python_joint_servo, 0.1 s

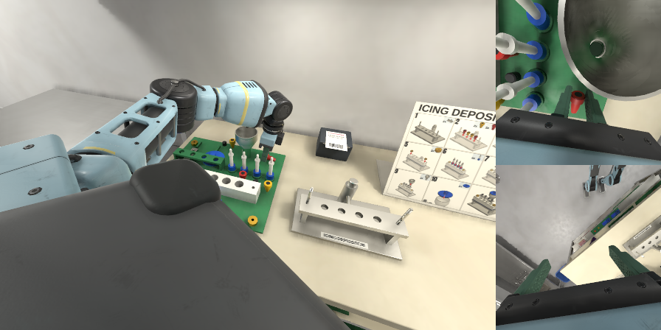R joints 4 131 42 106 -44 98 -141, 349 -314 1304, 0 0 -100, 0 100 0, 110. L joints 103 49 -103 66 89 -81 -43, 553 452 920, -6 11 -99, 87 49 0, 25. Torso joints 481. Base. Head 48 43. Camera 116 62 1408, 49 55 -68, 75 -67 0
right.servo_j([0.075, 2.290, 0.725, 1.850, -0.764, 1.714, -2.454])
right.gripper.move(0.110)
left.servo_j([1.795, 0.863, -1.790, 1.160, 1.552, -1.407, -0.751])
left.gripper.move(0.025)
torso.move(0.481)
base.move(0.000, 0.000, 0.000)
head.move(0.842, 0.744)

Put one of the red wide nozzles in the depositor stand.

left.servo_j([1.855, 0.890, -1.765, 1.225, 1.541, -1.472, -0.741])
left.gripper.move(0.014)
head.move(0.841, 0.745)
